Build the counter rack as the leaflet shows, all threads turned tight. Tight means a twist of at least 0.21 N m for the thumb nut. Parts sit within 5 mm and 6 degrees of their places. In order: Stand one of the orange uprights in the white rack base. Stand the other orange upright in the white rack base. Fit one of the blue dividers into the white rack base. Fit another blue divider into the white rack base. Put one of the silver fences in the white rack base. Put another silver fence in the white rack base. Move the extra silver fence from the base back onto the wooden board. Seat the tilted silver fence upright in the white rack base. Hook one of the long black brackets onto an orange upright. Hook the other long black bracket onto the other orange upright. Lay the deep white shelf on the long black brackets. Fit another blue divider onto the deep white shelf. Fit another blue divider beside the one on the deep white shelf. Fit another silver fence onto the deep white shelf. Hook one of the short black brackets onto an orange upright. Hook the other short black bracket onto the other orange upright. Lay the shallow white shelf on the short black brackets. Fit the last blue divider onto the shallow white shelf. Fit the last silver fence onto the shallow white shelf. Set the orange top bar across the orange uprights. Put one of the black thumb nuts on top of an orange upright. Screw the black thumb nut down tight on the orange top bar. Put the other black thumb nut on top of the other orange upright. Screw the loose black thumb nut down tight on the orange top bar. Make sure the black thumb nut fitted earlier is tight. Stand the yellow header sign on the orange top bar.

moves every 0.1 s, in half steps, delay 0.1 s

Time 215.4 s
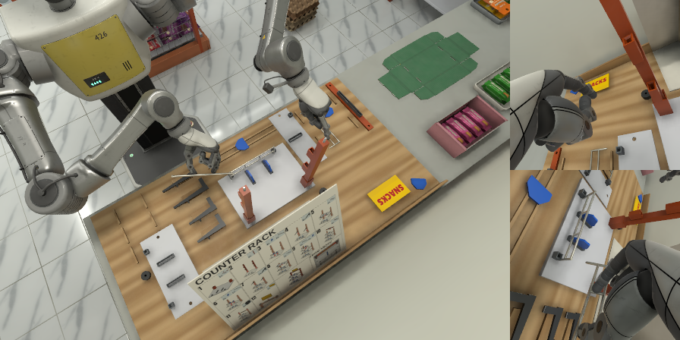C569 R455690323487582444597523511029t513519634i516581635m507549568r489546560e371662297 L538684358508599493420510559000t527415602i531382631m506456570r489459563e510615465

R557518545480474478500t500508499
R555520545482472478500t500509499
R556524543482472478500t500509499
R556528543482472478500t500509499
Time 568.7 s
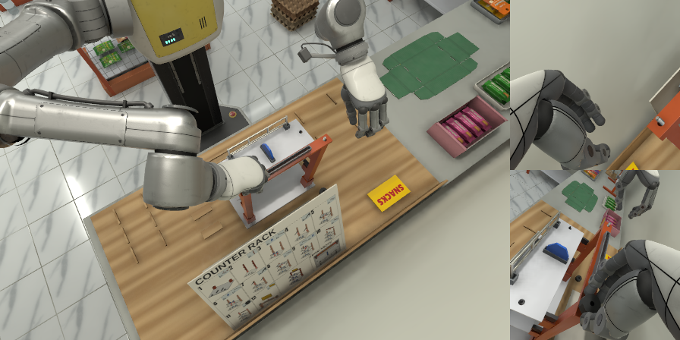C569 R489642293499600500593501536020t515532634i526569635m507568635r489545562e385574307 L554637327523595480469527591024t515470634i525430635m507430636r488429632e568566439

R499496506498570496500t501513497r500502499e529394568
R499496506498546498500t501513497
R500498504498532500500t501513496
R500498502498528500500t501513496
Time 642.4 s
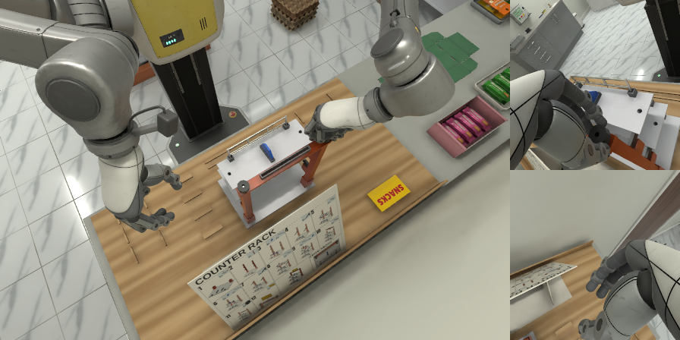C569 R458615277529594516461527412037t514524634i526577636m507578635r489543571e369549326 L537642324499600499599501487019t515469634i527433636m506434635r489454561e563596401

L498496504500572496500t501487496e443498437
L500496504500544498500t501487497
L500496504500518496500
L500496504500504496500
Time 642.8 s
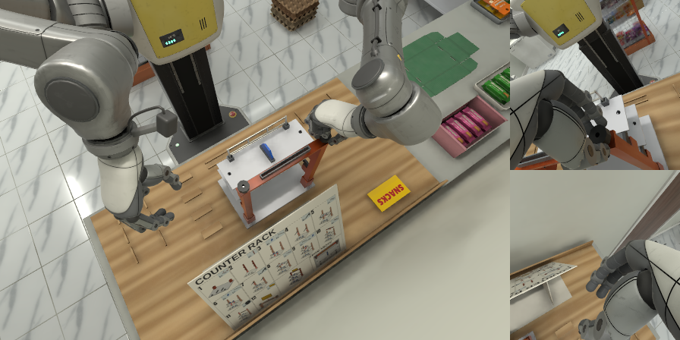C569 R458615277529594516461527412037t514524634i526577636m507578635r489543571e369549326 L536642324498600500573501432019t515469634i526434636m506434635r489454561e554596390

Lt501487496
Lt501487497m501504499
L500496504500502498500t501494499i499504499m500502500e489494491
Lt500501500i499500500m499500500e489492491
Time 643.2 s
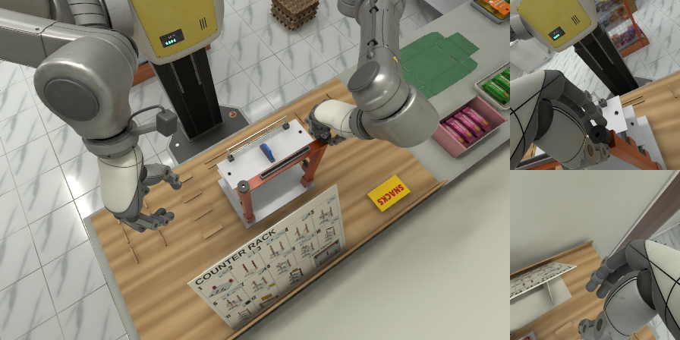C569 R458615277529594516461527412037t514524634i526577636m507578635r489543571e369549326 L536642324500600500572500430019t515469634i527434636m506434635r489454561e553596389

L500498504500490500500i500499500m499500499
L500498504500468500500t500501500m500499500
L502498502498440500500i500499500m500499500e530494534
L502498504498416500500t500501500i500498500m500498500
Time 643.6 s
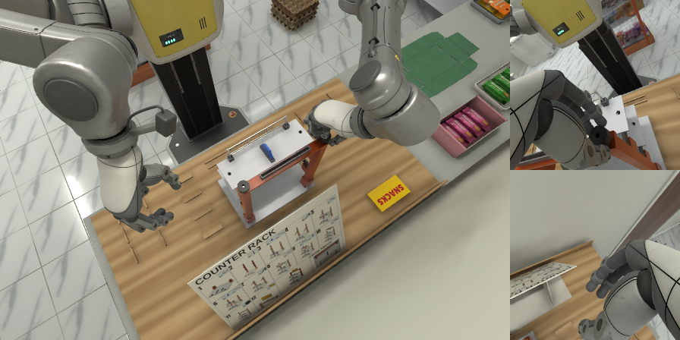C569 R458615277529594516461527412037t514524634i526577636m507578635r489543571e369549326 L536642324500600500575500434023t515472634i526433636m506433635r489454561e554594391

L502498504498402500500t499504500i500494500m500494500r500500501e556484577
L501498506498396502500t499505500i500492499m501493500r500502505
L502496504498394502500t500503499i499494499r500501506e548468592
L500496504498396502500t500499500i499498500r500501506
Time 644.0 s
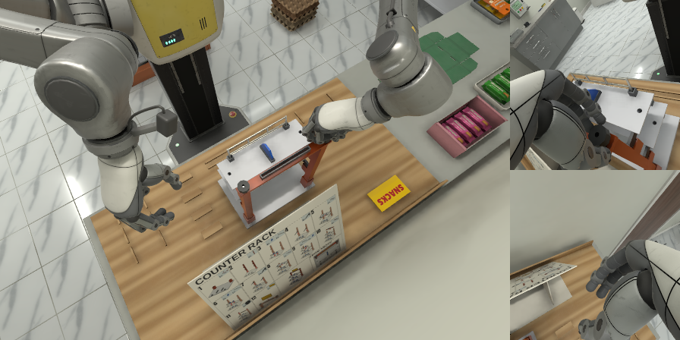C569 R458615277529594516461527412037t514524634i526577636m507578635r489543571e369549326 L536642324501600500599499490029t514474634i526428636m506429635r489454561e565590406

L500496504498396502500r500501506e522448585
L500498504498396502500i500501500
L498498502496402500500t500499500r500501503e487422557
L498498502496412500500
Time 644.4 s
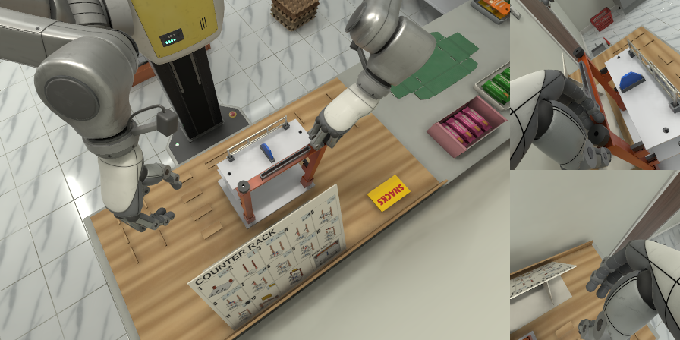C569 R458615278529594516461527412037t514524634i526577636m507578635r489543571e369549326 L537642324501600501579498561033t514474634i526425636m507425635r489456569e570579424

L498496502496418500500
L496498504498424500500
L495498506498428500500e478468498
L498498504498424500500e505510493
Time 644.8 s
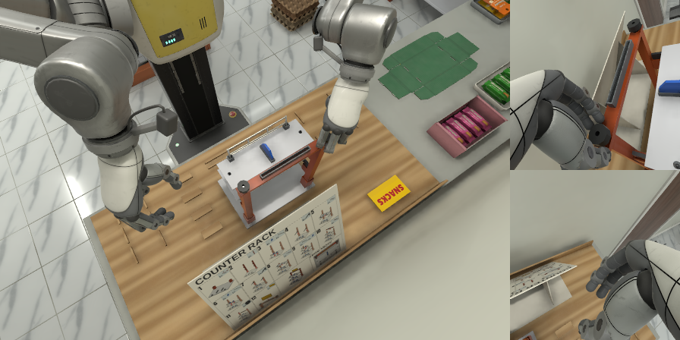C569 R458615278529594516461527412037t514524634i526577636m507578635r489543571e369549326 L537642324500600501520499598033t515474634i526425635m507425635r489457571e563561429

L500500502498412500500
L500500502498400500500
L498498500498396498500
L496496500500396498500e438470423
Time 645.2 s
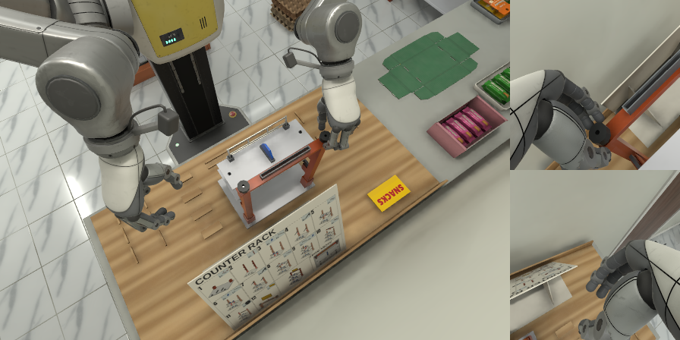C569 R458614278529594516461527412037t514524634i526577636m507578635r489543571e369549326 L537642324499600501467499594033t515474634i526425635m507425635r489457571e561561425

L496496502500398498500
L496498502502396498500e421478413
L498500504502396498500
L500498504502396498500
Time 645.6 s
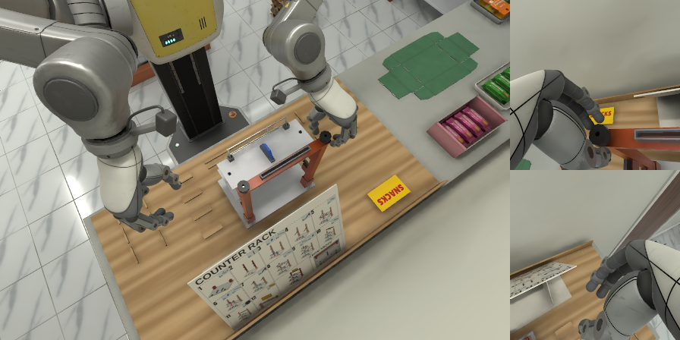C569 R458615277529594516461527412037t514524634i526577636m507578635r489543571e369549326 L537642324499600499411500546033t515474634i526425635m507425635r489457571e548556410

L500498504502396500500e425508419
L498500504502396500500e422510423
L496498504502398500500
L496498504502404500500e447534438
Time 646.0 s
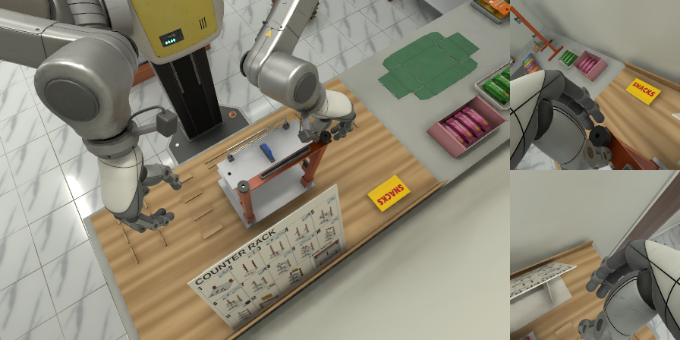C569 R458615277529594516461527412037t514524634i526577636m507578635r489543571e369549326 L537642324500600499407499463033t515474634i526425635m507425635r489457571e533556395

L498500504502422500500e447526450
L498500504502442500500
L498498504500460502500
L500500504500472502500
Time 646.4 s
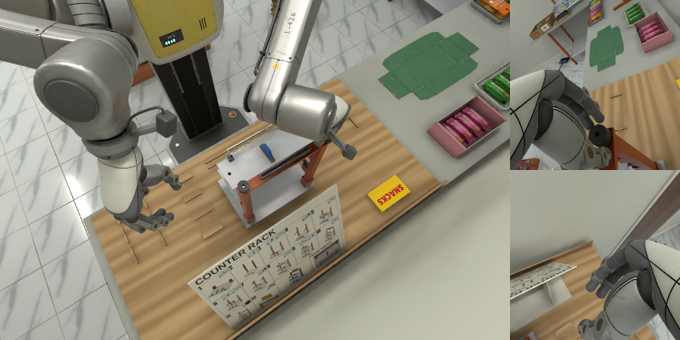C569 R458615277529594516461527412037t514524634i526577636m507578635r489543571e369549326 L537642324500600500439500421033t515474634i526425635m507425635r489457571e524560386

hold
L500500504500496500500
hold
L500498504500500500500
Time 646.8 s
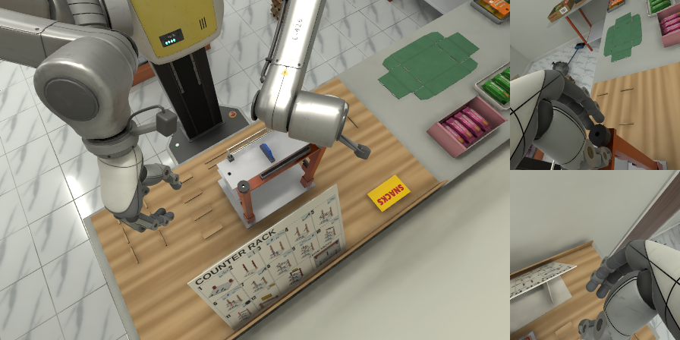C569 R458615277529594516461527412037t514524634i526577636m507578635r489543571e369549326 L536642324500600500454500411033t515474634i526425635m507425635r489457571e524562384

Lt500497500i500502500m500502500
Lt501495500i500505500m500505500
Lt501495500
Lt501495500i500505500m500505500
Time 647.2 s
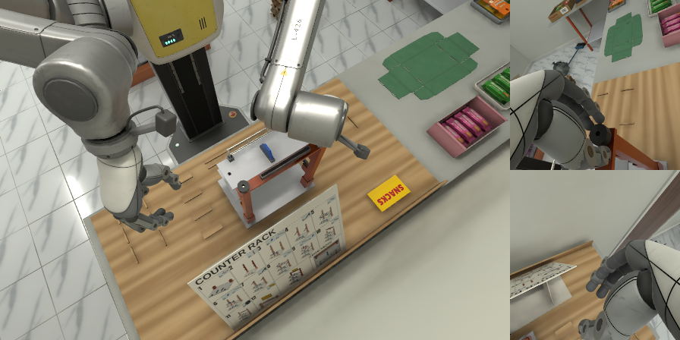C569 R458615277529594516461527412037t514524634i526577636m507578635r489543571e369549326 L536642324500600500454500411028t515471634i526427635m507427635r489457571e524562384

Lt500501500i500505500m500505500
L502498504500502500500t500501500i500501500m500505500
Lm500505500
L500498502500502500500t501493499i499503499m500500499
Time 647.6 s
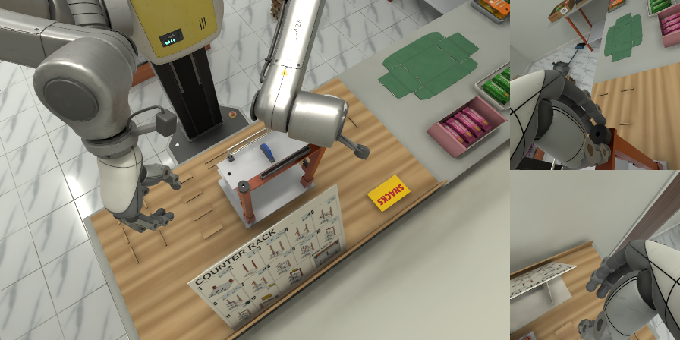C569 R458615277529594516461527412037t514524634i526577636m507578635r489543571e369549326 L536642324500600500453500412023t515471635i526431636m507433636r489457571e524562384

L500498502500508500500t501488497i499506498m500502498r500499497e493500495
L500500502500524500500t501489498i499505499r500500497
L500498504500546500500t501490498i499505499r500500497
L501498506500574500500t501491498i499506499m500504499r500500497
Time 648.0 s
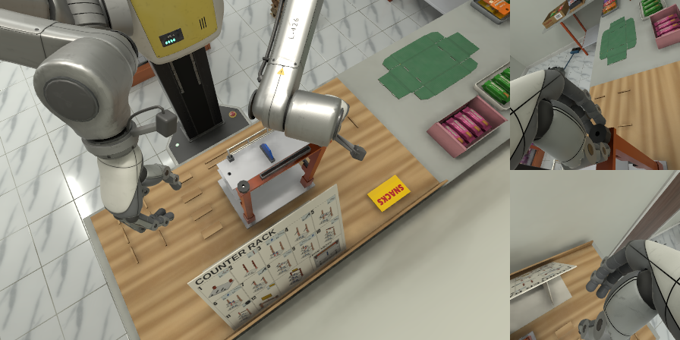C569 R458615277529594516461527412037t514524634i526577636m507578635r489543571e369549326 L536642324500600500446500416020t515468634i526431635m507433635r489456569e523561385

L502498504498594500500t501491497i499507498r500500497
L502498504498604502500t501489497m500505498r500500497e538464555
L502498504500606502500t501488497i499507498r500499497
L500498504500604500500t501487497i499507498m500505498r500499497
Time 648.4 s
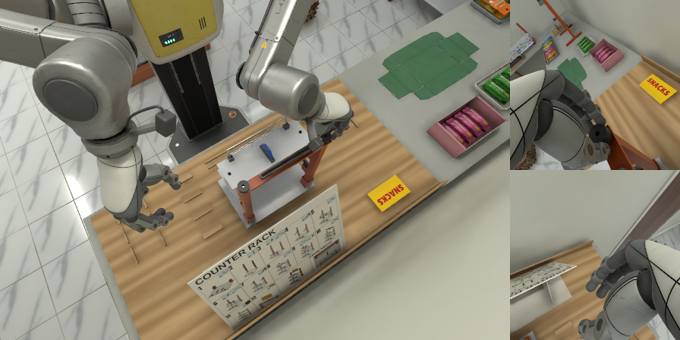C569 R458615277529594516461527412037t514524634i526577636m507578635r489543571e369549326 L536642324500600500407500464020t515468634i526432636m507433635r489456565e529553394

L500498502498604500500t501487497r500499497
L500498504498604502500t501487497e574504577
L502498504498604502500t501487497r500499498
L502498504500604502500t501487497e580526578
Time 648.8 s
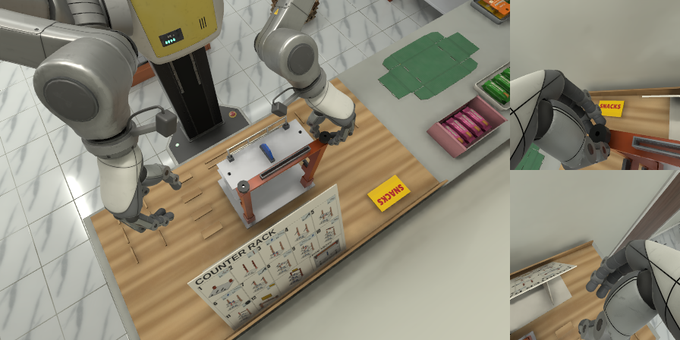C569 R458615277529594516461527412037t514524634i526577636m507578635r489543571e369549326 L536642324501600501408500539020t515468634i526432636m507433635r489455562e542551409

L502498504500606502500t501488497i499508498r500498499
L500498504500606502500t500488497e563534566
L500500504498600504500t500488497
L500498504498586504500t500489496m500506497e523514529
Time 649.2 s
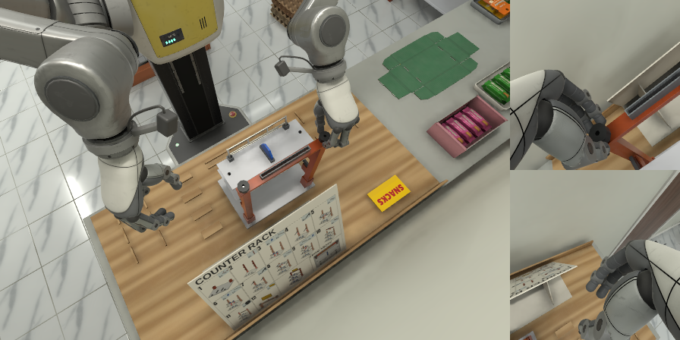C569 R458615277529594516461527412037t514524634i526577636m507578635r489543571e369549326 L536642324501600501453499588020t516467634i526431636m507432635r489454560e557556425

L500498502500576502500t500489496m500507497e515512512
L500498502500570502500t500489496e532546504
L500498502500572502500t500489497e556590500
L500498504500576502500t500488497m500506498e562618489
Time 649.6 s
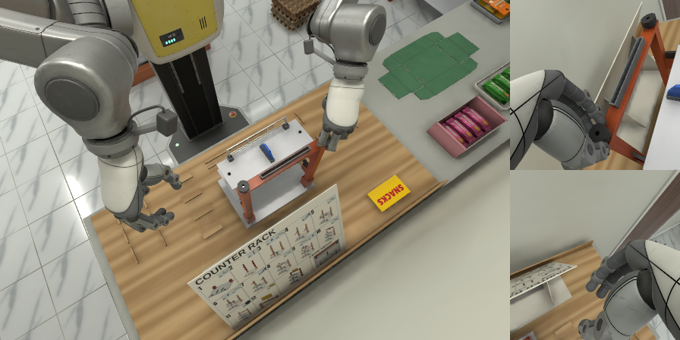C569 R458615277529594516461527412037t514524634i526577636m507578635r489543571e369549326 L536642324501600501513499599020t516467634i526431636m507432635r489453560e563561430

L500498504500584500500t500488497e548618471
L500498504500596500500t500488497
L500498504502604500500t500489497
L498498504502606500500t500489497e480562407
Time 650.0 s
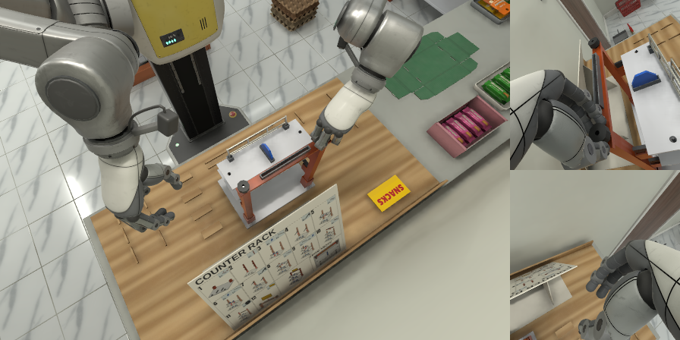C569 R458615277529594516461527412037t514524634i526577636m507578635r489543571e369549326 L537642324501600500572499569019t516467634i526431636m507432635r489453560e572583425

L498498504502606500500t500489497
L499498506502606500500t500489497e450536396
L499498506502606500500t500488497e436522392
L499498506500606498500t500489497e427506397
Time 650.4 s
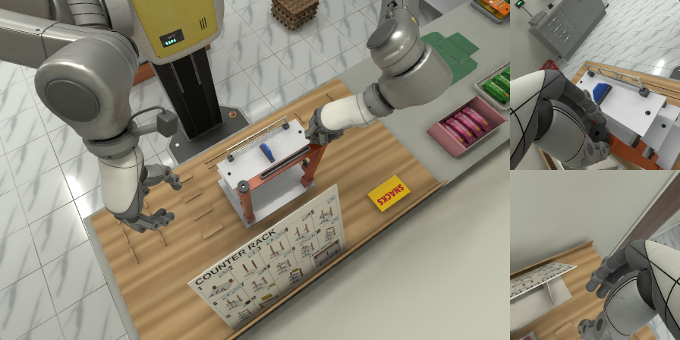C569 R458615277529594516461527412037t514524634i526577636m507578635r489543571e369549326 L537642324500600499600500509020t516467634i526432636m507432635r489453560e567594407

L499498506500592498500t500488497
L499496506502572496500t500488497
L501498506502546496500t500487497
L501498506500522496500t501487496e477496475
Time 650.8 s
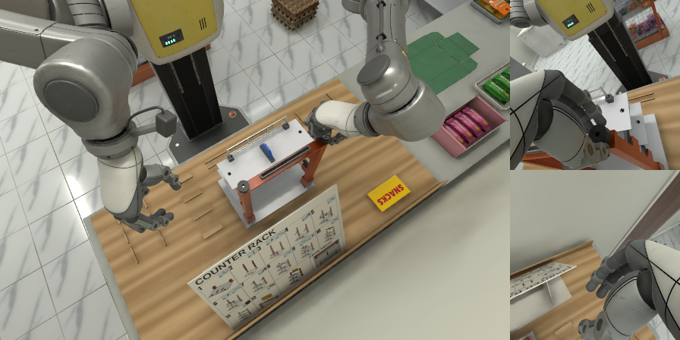C569 R458615277529594516461527412037t514524634i526577636m507578635r489543571e369549326 L536642324499600499578501437020t515469634i526433636m507433635r489453560e555596391

L501496506500506498500t501487496
Lt501487496
Lt501486497
Lt500493499i499503499m500502499
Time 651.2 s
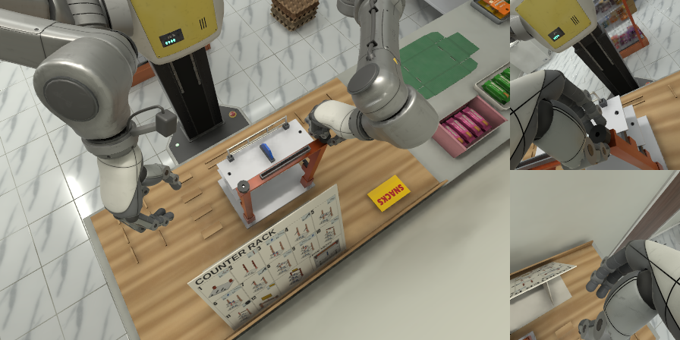C569 R458615277529594516461527412037t514524634i526577636m507578635r489543571e369549326 L536642324499600500571501430020t515469634i526433636m507433635r489453560e552595389

L501496506498502498500t500501500i500501500m500501500
L501498506498492498500i500499500m500499500
L502498504500470498500e509496513
L502498504500442500500t500500499i500498500m500498500
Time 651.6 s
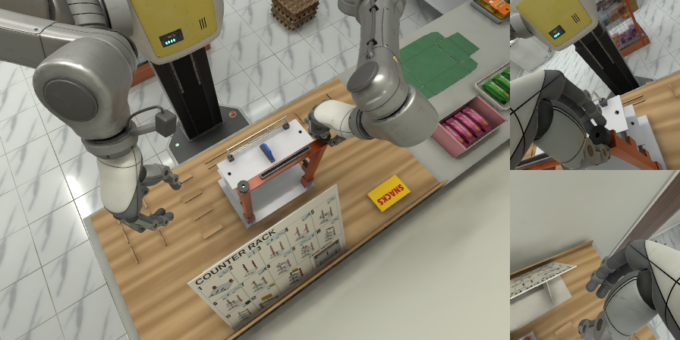C569 R457615277529594516461527412037t514524634i526577636m507578635r489543571e369549326 L536642324500600500574500433023t515471634i526432636m507433635r489453560e553595389

L502498504500418500500e544488555
L504498504498402500500t499504500i500495500m500495500
L502496504498396500500t499505500i500494500m500494500r500502505e556478587
L499496506498394502500t499503501
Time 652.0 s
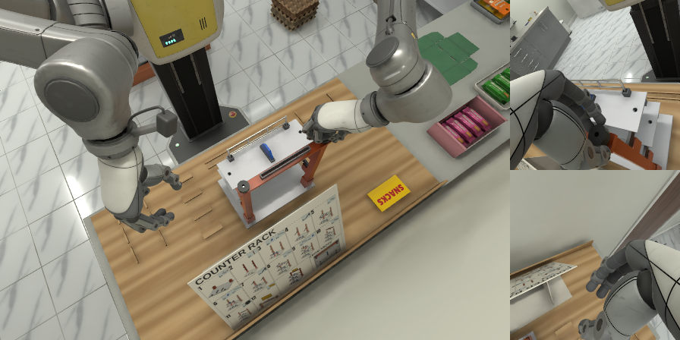C569 R458615277529594516461527412037t514524634i526577636m507578635r489543571e369549326 L537642324501600500599499487029t515473634i526428636m507429635r489453560e562592401

L500498504498394502500t500499500r500501506e538458593
L500498504498394502500r500501506
L500498502498396500500r500501505
L498498502496402500500r500501504e491426559
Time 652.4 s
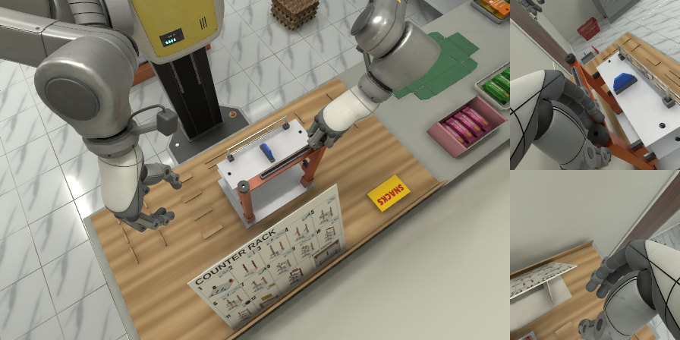C569 R458615278529594516461527412037t514524634i526577636m507578635r489543571e369549326 L537642324501600501580499559033t515474634i526425636m507425635r489456568e570583420

L498496502496410500500r500501502
L498496504496416500500e458410519
L498498504496422500500
L495498506498426502500e478466501
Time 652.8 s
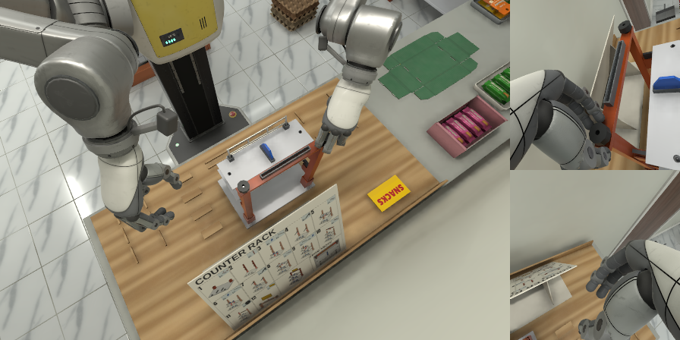C569 R458614278529594516461527412037t514524634i526577636m507578635r489543571e369549326 L537642324501600501535498594033t515473634i526425636m507425635r489457571e565566429

L496498504498424500500e507512495
L500500502498412500500
L500498502498402500500
L498498502498398500500
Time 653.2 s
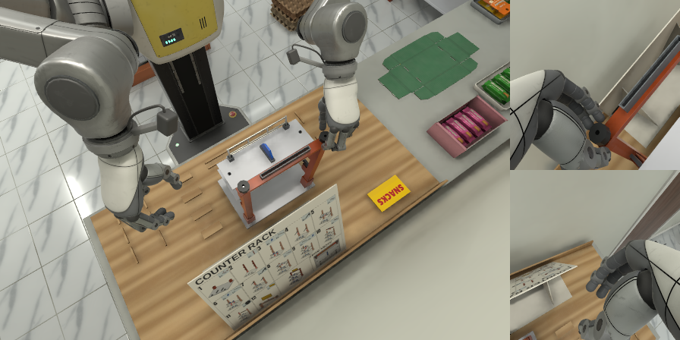C569 R458614278529594516461527412037t514524634i526577636m507578635r489543571e369549326 L537642324500600501478499597033t515473634i526425636m507425635r489457571e563563428

L494496501498398498500e440472423
L496498502500398498500
L496498502502396498500e422476411
L498500502502396498500
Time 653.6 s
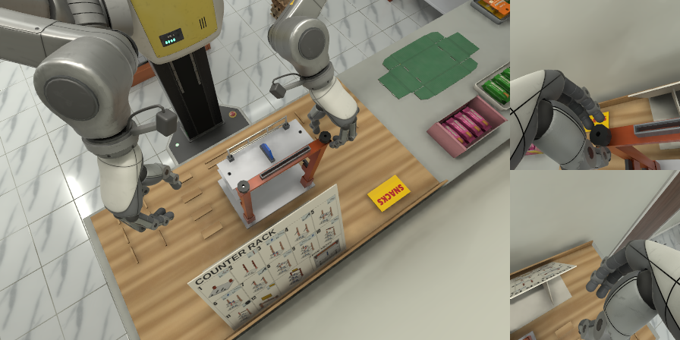C569 R458615278529594516461527412037t514524634i526577636m507578635r489543571e369549326 L537642324499600499412500548033t515473634i526425636m507425635r489457571e553558415

L500498504502396498500i499501500
L500500504502396500500e426508421
L498500504502396500500e422510425
L498498504502396500500
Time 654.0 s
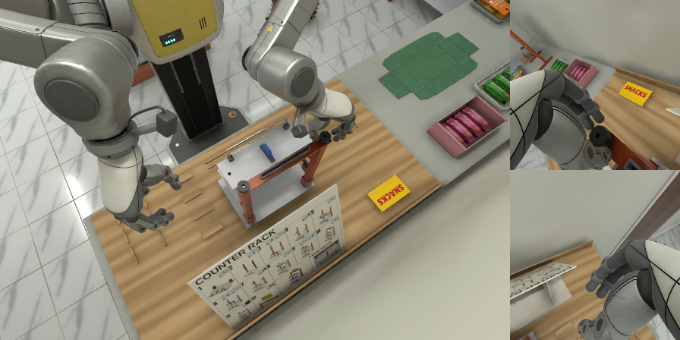C569 R458615277529594516461527412037t514524634i526577636m507578635r489543571e369549326 L537642324499600499401499483032t515473634i525425636m507425635r489457571e538556399

L498498504502402500500e447532438
L497500506502420500500e448524448
L498500504502442500500
L500498504500458500500e477520471
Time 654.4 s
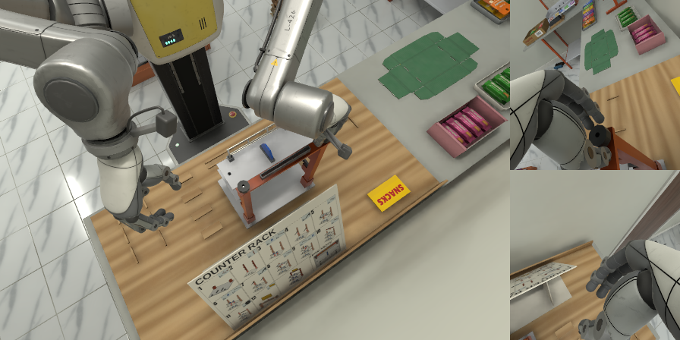C569 R458615277529594516461527412037t514524634i526577636m507578635r489543571e369549326 L537642324500600500435500424032t515473634i525426636m507425635r489457571e526560387

L502500504500470500500
hold
L500500504500496502500
hold
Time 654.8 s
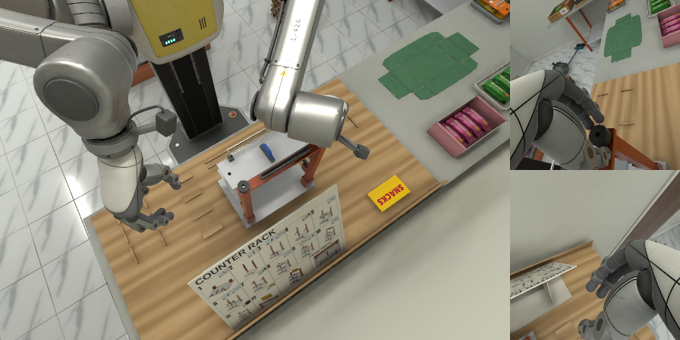C569 R458615277529594516461527412037t514524634i526577636m507578635r489543571e369549326 L536642324500600500453500412032t515473634i525426636m507425635r489457571e523562384

L500498504500500500500
Lt500498500i500503500m500502500
Lt501496500i500506500m500505500
Lt501496500i500506500m500505500
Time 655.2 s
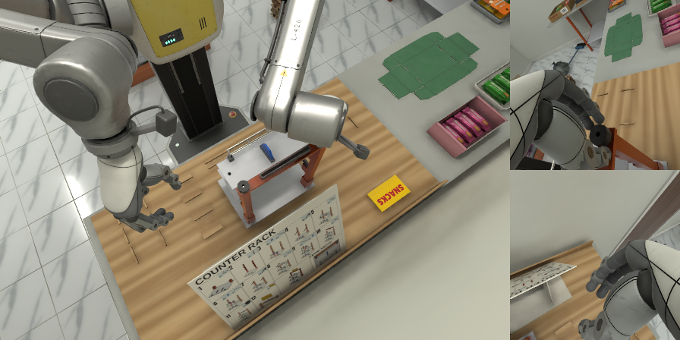C569 R458615277529594516461527412037t514524634i526577636m507578635r489543571e369549326 L536642324500600500454500411030t515473634i525427636m507426635r489457571e523562384

Lt501496500i500506500m500505500
Lt500501500i500502499m500505500
L502498504500502500500i500501499m500505500
Lm500505500
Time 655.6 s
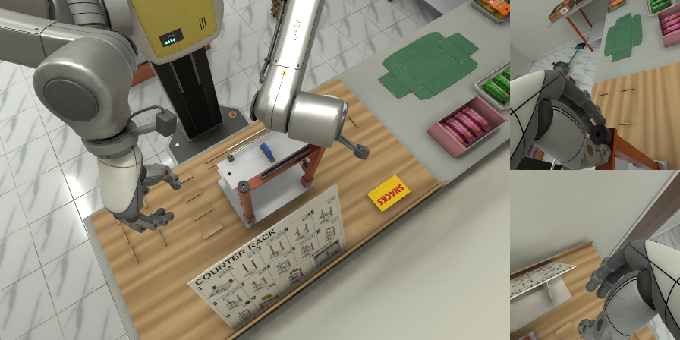C569 R458615277529594516461527412037t514524634i526577636m507578635r489543571e369549326 L536642324500600500453500412023t515471634i526431636m507432636r489457571e523562384

L500500502500502500500t500496499i500503499m500501499
L500500502500506500500t501491498i500505499m500503498r500500498
L500500502500522500500t501487497i499507498m500505497r500500497
L502498504500544500500t501491498i499505499m500504498r500500497
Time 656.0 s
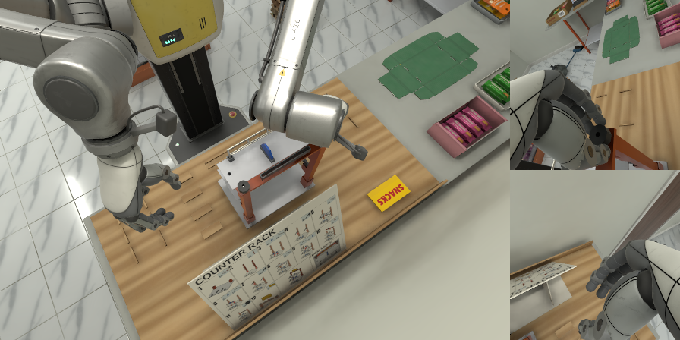C569 R458615277529594516461527412037t514524634i526577636m507578635r489543571e369549326 L536642324500600501449500414021t515470634i526432635m507434635r489457570e523562384

L502498504498572500500t500492498r500500497
L502498504498594502500t500491498i499505499m500504498r500500497e525464545
L502498504500602502500t500490498m500505498r500500497
L502498504500604500500t500489497i499507498r500500497
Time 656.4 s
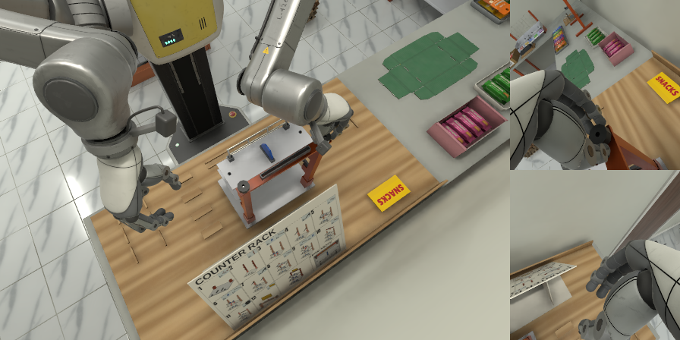C569 R458615277529594516461527412037t514524634i526577636m507578635r489543571e369549326 L536642324500600500411500454020t515470634i526433635m507434635r489457566e527556391

L500498504498604500500t501488497m499506498r500499497
L500498504498604502500t501488497r500499497e566490570
L500498504500604502500t500489497r500499497
L500498504500604502500t500489497r500499498
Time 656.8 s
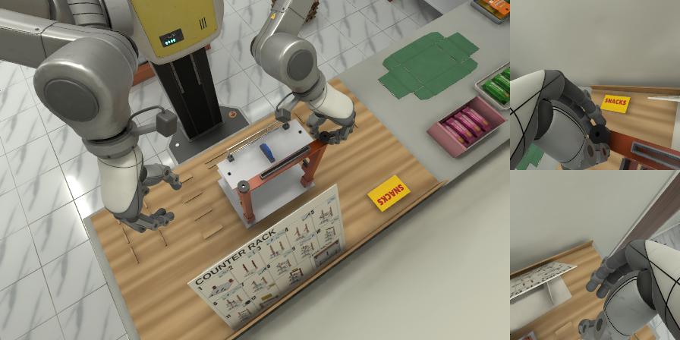C569 R458615277529594516461527412037t514524634i526577636m507578635r489543571e369549326 L536642324500600501404500528020t515469634i526432635m506434635r489456563e538551405

L500498504498604502500t500489497e582526578
L500498504498606502500t500489498r500498499
L500498504498604502500t500489498e563534568
L502498504500600502500t500490498i499508498
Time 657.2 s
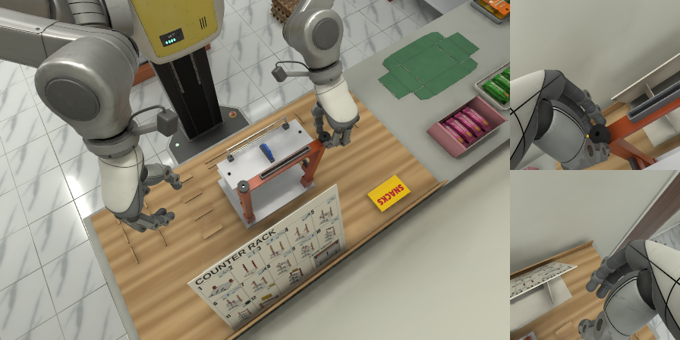C569 R458615277529594516461527412037t514524634i526577636m507578635r489543571e369549326 L536642324501600501452500587020t515468634i526432635m506433635r489454561e554555421

L502498504500588502500t500490497
L502500504500576504500t500490497
L502500502500570504500t499490497e522530502
L500500502500572502500t499491497i498509497e549576497
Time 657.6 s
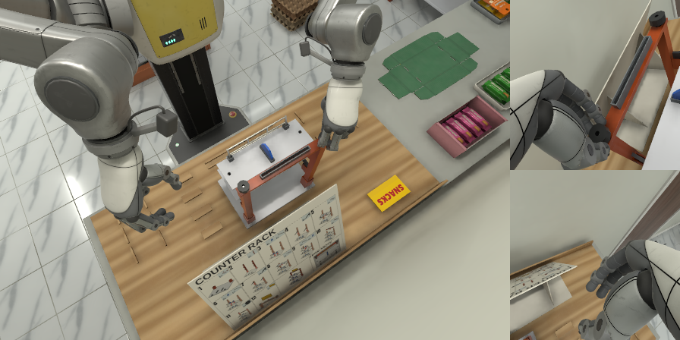C569 R458615277529594516461527412037t514524634i526577636m507578635r489543571e369549326 L536642324501600500513499599020t516468634i526432636m506433635r489453560e561559429

L500500504500574500500t499490497e563614491
L501498506502582502500t499489497i498507498
L501498506502594502500t499489497
L498498504500602502500t499490498
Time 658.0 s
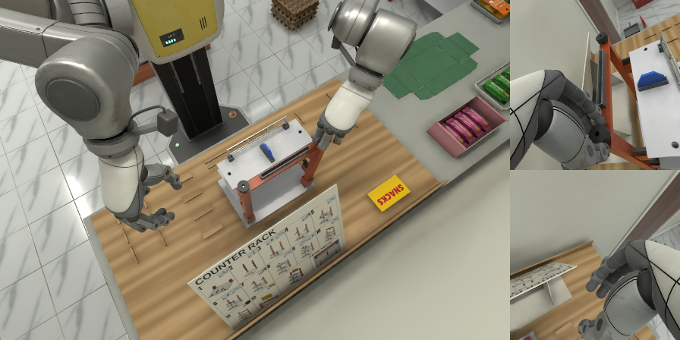C569 R458615277529594516461527412037t514524634i526577636m507578635r489543571e369549326 L537642324501600500564499577020t515468634i525432636m506433635r489453560e571577428

L498498504500606500500t499490498m501506498e484566410
L500498504502606500500t499490497i499508497
L500498504502606500500t499489497
L500498504502604498500t499489497e439530396
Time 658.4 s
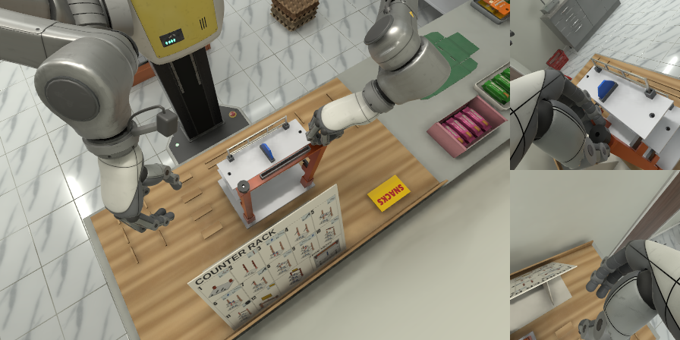C569 R458615277529594516461527412037t514524634i526577636m507578635r489543571e369549326 L536642324500600499598500520020t515469634i525433635m507433635r489453560e569591412

L499498506500604498500t499489497e429508397
L499498506500596498500t499489497
L500496504502576498500t499489497i499507498m500505498
L502498504502550496500t499488497e457504457
